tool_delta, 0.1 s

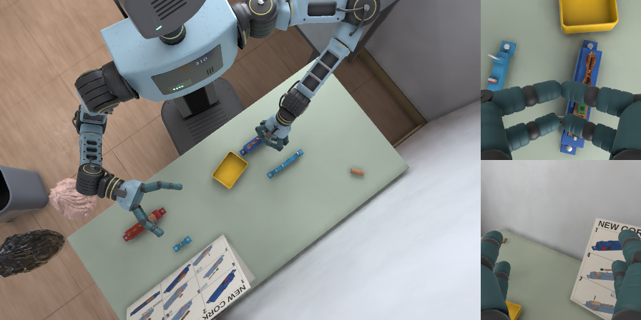R -198 890 -11, 93 8 -36, -36 -4 -93, 112, tips 19 -66 131, 19 66 131, -19 66 131, -19 -66 131. L 93 1153 224, -34 86 -39, -75 0 66, 0, tips 19 7 108, 19 -7 108, -19 -9 109, -19 9 109. Base. Camera 1221, 0 99 14, 100 0 0

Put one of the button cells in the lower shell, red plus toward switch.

R500500500r500500500 L495520500489499518500t500499499i500502499m500502498r500498498 B500500500
